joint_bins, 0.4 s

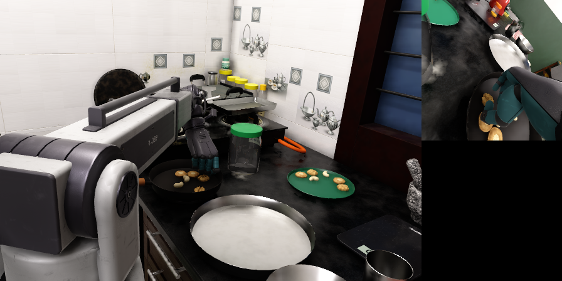R joints -49 87 137 -22 -110 134, 473 369 873, -1 8 -100, 2 -100 -8, 11, tips 18 27 104, 18 69 105, 7 36 86, -9 31 79, -19 32 70. Torso joints 614. Base. Camera 18 -405 1319, 48 80 -35, 86 -50 5

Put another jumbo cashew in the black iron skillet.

147 137 132 116 146 73 6 128 129 127 128 125 127 128 128 127 128 128 127 129 128 127 128 128 128 128
